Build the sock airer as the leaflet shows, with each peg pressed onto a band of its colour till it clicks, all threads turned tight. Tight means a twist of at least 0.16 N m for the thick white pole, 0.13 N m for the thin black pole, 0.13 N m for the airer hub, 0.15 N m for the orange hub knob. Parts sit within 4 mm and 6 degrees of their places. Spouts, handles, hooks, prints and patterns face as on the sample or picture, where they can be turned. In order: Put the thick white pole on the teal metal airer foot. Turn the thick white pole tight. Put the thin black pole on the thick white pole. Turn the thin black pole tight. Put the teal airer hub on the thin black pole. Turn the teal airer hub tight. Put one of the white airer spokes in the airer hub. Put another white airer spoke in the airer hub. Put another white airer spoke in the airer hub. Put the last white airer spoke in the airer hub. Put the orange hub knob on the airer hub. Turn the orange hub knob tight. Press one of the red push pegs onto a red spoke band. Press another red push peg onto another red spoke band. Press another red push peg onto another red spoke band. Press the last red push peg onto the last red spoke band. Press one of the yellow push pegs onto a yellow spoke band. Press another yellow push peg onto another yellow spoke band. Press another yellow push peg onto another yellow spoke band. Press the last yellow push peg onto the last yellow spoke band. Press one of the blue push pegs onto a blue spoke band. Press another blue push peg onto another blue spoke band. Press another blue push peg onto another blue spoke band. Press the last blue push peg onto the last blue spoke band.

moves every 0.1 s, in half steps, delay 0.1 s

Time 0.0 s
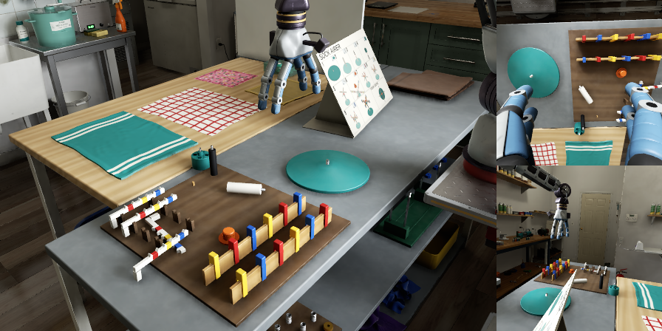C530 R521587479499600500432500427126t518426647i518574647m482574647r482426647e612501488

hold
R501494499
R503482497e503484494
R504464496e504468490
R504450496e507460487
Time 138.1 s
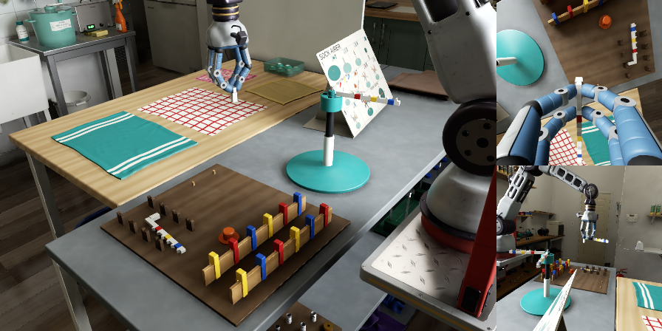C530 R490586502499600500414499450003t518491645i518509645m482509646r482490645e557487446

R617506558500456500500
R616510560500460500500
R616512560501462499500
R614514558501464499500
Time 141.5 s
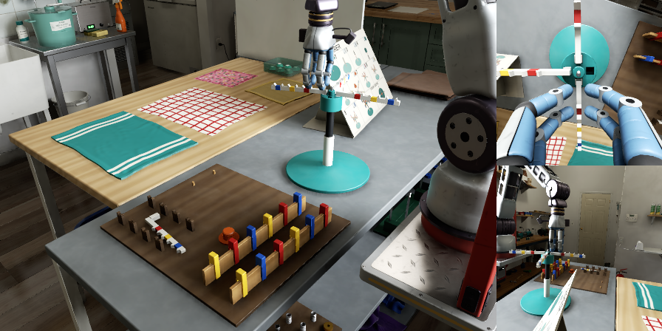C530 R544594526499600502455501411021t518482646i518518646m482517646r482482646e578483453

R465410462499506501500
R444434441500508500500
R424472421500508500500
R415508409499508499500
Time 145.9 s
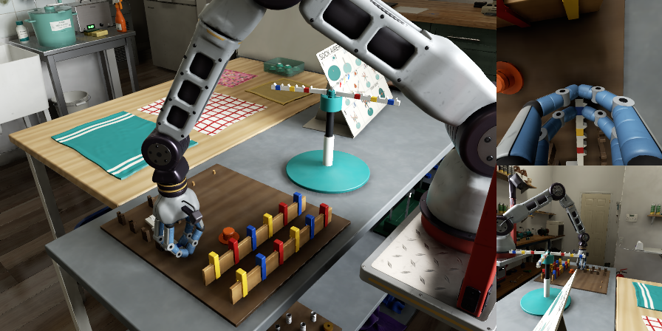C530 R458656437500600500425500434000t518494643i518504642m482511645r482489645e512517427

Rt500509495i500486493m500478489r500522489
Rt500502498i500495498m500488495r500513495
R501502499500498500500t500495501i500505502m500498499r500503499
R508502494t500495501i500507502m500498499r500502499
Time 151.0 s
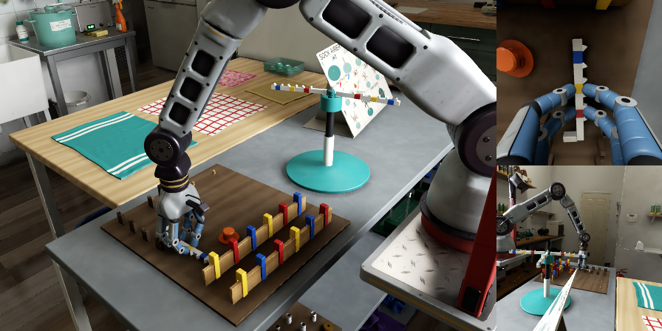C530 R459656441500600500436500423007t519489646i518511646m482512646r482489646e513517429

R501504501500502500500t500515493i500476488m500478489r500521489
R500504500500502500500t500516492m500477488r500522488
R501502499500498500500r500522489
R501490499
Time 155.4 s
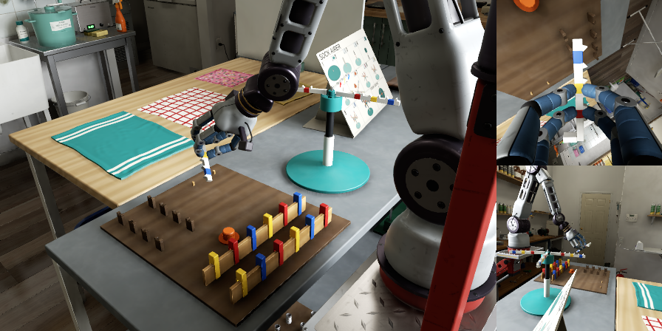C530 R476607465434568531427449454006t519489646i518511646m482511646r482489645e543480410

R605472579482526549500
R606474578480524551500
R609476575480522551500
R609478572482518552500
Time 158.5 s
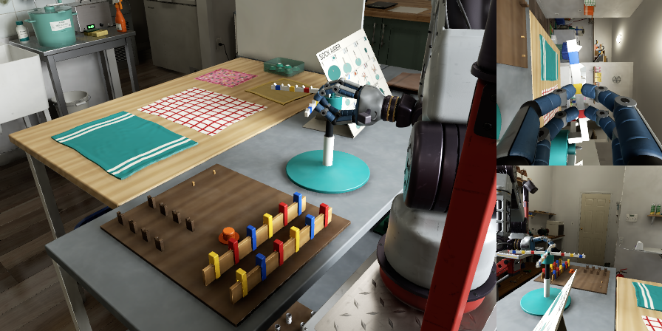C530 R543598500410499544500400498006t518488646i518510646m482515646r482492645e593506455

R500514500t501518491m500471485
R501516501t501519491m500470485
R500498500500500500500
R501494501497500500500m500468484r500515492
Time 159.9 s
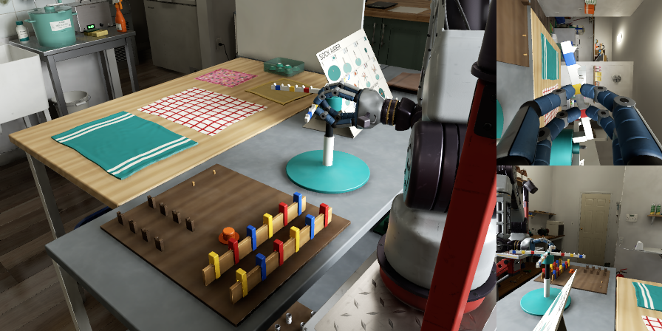C530 R543600500411499545500400499006t517487647i518509645m482517647r482495644e593508456

R499516501494500503500t502518491i499479489r499506498
Ri499479489m499467484r499503499
Rt501516492m500470486r500514492
Rt501516493i500485492m500471488r500513493
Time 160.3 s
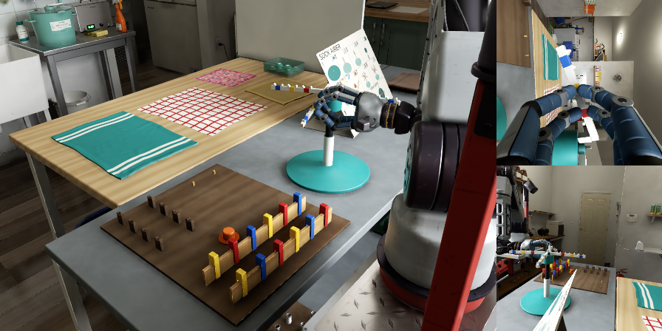C530 R543602500411499545501400499000t517489646i518505644m482518647r482497643e593509457

Rt501515493i500486492m500472488r500512493
R500502503i500487493m500473489r500511494
R500498503t501514494i500488494m500474490r500509495
R500492503t501513494i500489494m500475490
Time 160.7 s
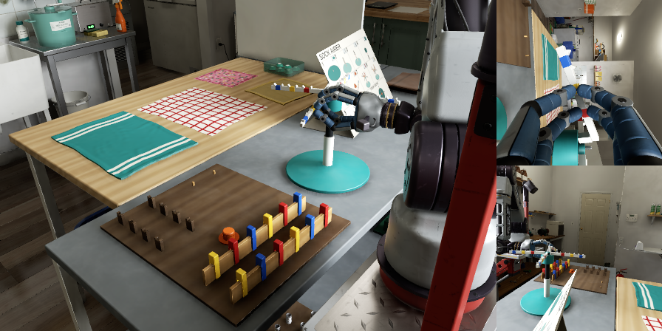C530 R542601500411499545501400499000t517489646i518505644m482518647r482497643e593509457

R500488503t501512495m500477491r500508496
R501486501t501511495i500491495m500479491r500507496
R501488501t500510495i500492496m500481492r500507496
R501492501t500497501i500507503m500497500r500495502
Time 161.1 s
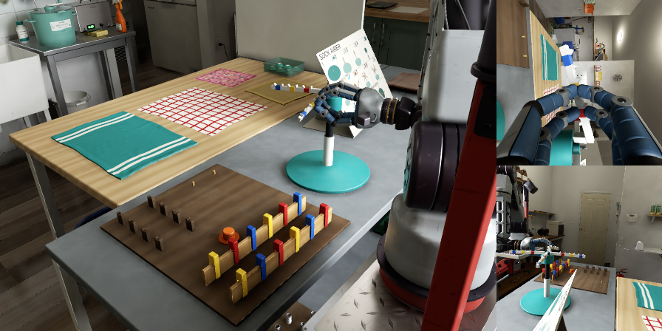C530 R543599500411499546501400501000t519492645i518504643m482512645r482492645e593507455

R499496501t500497502i500507504m500500502
Rr500497502
Rm500500501
Rr500501500
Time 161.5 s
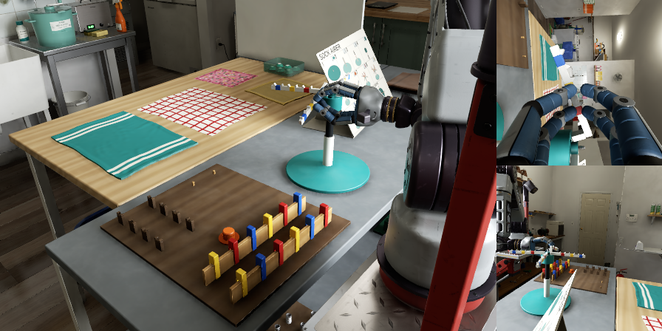C530 R543598501411499545501400501005t518489647i518510647m482511647r482488647e593506455

Ri500501500
hold
hold
hold
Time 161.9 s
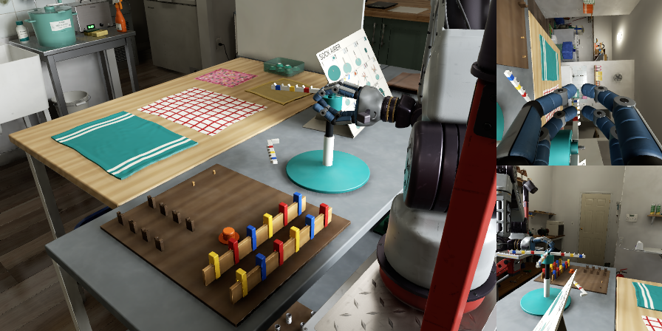C530 R543598501411499545501400501006t518489647i518511647m482511647r482489647e592506455

hold
hold
hold
hold
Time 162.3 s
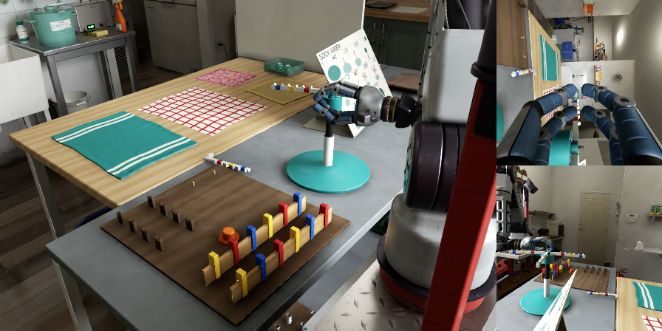C530 R543598501411499545501400501006t518489647i518511647m482511647r482489647e592506455

hold
R501500499i500499500
R514500494t500497500i500503500m500503500r500497500
R525498489t500493500i500506500m500507500r500494500
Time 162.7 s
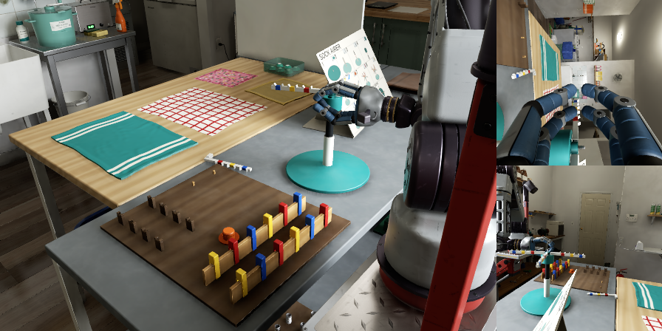C530 R543598500411499545501400501006t518489647i518511647m482511647r482489647e593506454

R521488493503506494500t500490500i500510500m500510500r500490500
R508474503508512489500
R494448523524512473500
R484424541540512458500
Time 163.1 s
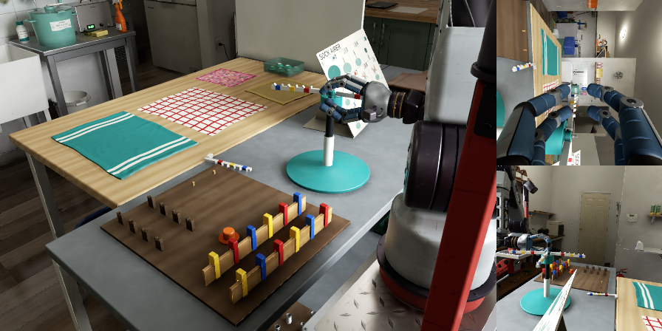C530 R546593501414504551492401494026t518479647i518520647m482521647r482479647e592499447

R472406557551512443500
R462400569557512435500
R448408578557510432500
R436422586554510432500
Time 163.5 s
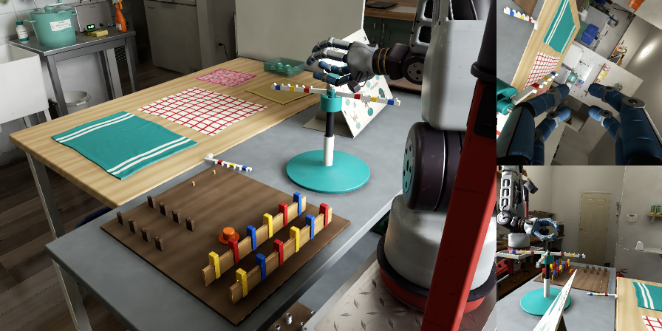C530 R540576513422517560454419464027t518479647i518521647m482521647r482479647e581486431

R422452592545510435500
R412478590537508435500
R405514586526506435500
R402540578514506435500
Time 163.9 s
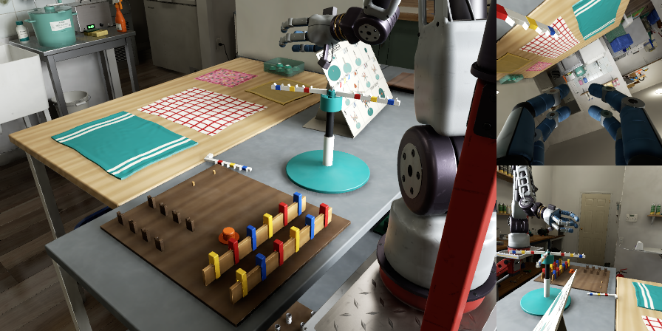C530 R524568532437530572423463448027t518479647i518521647m482521647r482479647e568481421

R404566568504504434500
R408582555496500434500
R415598542487496436500
R424600534483494441500
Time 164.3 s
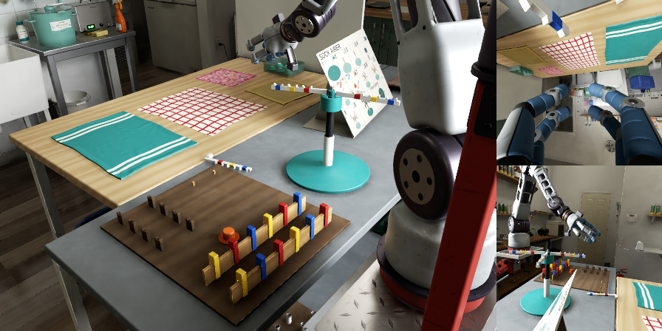C530 R506582546458554573415504448027t518479647i518521647m482521647r482479647e555486430

R446578520484494456500
R467554507487494473500
R482538501489496483500
R480538503487494484500
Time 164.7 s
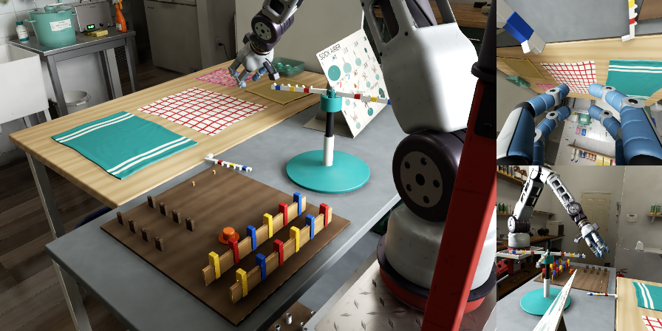C530 R495598550474572564421522443027t518479647i518521647m482521647r482479647e542496441

R480536503489494486500
R482536504490496484500
R476558501483492477500
R465592496469484469500
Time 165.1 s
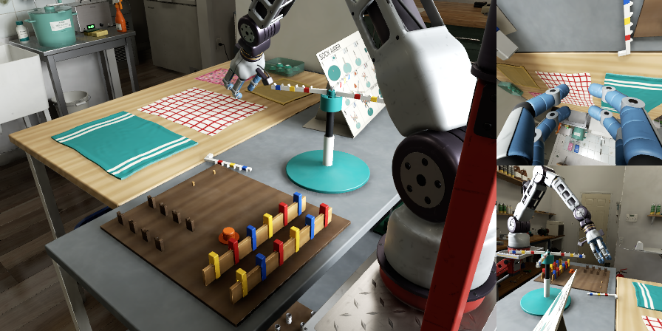C530 R491608550481581556427526437027t518479647i518521647m482521647r482479647e537502446

R463618483459480467500
R470624470456478470500
R483618458453476476500
R496612448452478480500
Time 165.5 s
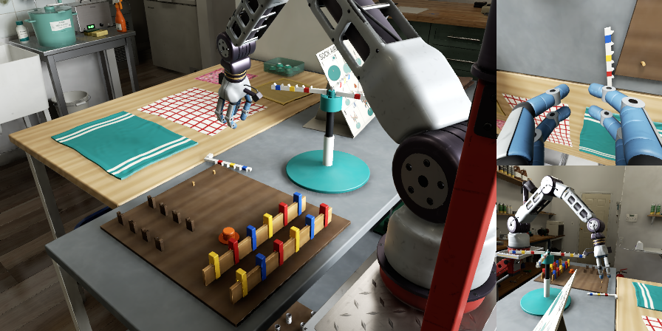C530 R486630545493595530441521422027t518479647i518521647m482521647r482479647e529516456

R507590445458482486500
R513568451466486491500
R511540466479492496500
R506516486
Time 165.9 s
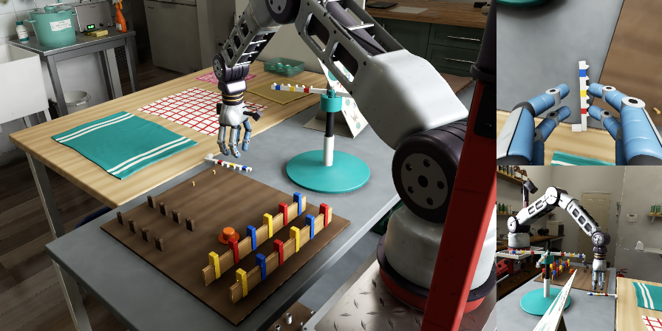C530 R488649533500600501453501412027t518479647i518521647m482521647r482479647e524532464

hold
hold
R503502500t500501500i500499500m500498500r500501500
R510508496499500501500
R517516492t500508498i500489497m500489497r500510497
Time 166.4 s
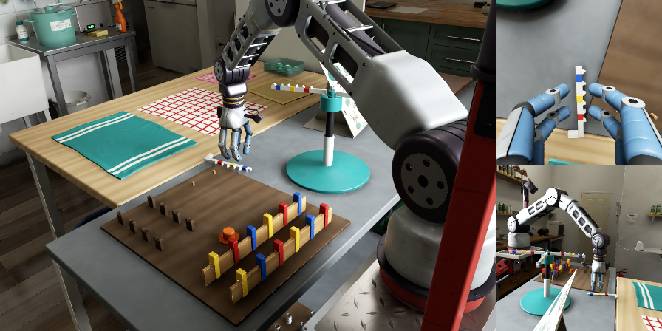C530 R488649533500600500453500412026t518479647i518521647m482521647r482479647e524532464

R524526490t500502500i500498500m500498500r500502500
R525534489t500504499i500495499m500494498r500505499
R517536492t500499501i500502501m500503501r500498501
R506532494
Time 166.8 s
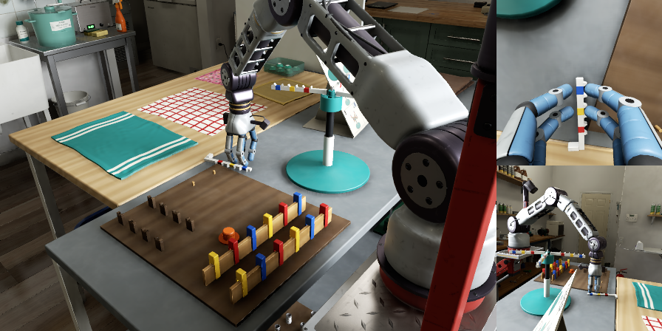C530 R492654531500600500453499412017t518483646i518516646m482515646r482484646e526532465

R500518500
hold
Ri500501500
R500500500
